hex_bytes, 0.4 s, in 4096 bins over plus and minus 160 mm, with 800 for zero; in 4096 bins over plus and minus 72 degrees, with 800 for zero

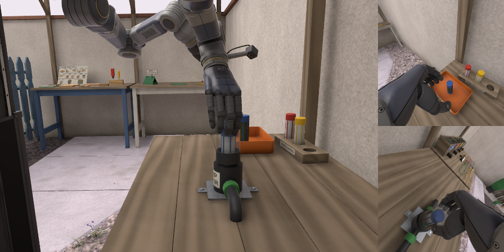R 86 148 657, -1 100 -1, 17 -1 -98, 46, tips 16 17 124, 21 79 125, 4 77 125, -12 72 121, -28 74 109. L 108 43 977, 44 87 -21, -43 0 -90, 56, tips 15 -12 124, 21 -82 125, 4 -82 125, -12 -83 122, -27 -85 109. Base. Camera 1156, 0 22 98, 100 2 0

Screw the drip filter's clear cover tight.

800800800800800800AAB7D86EB8527FE8B182D7F585981A8008008008008008008008008008008008006BF800800800800800800800800800800800800800800800800800800
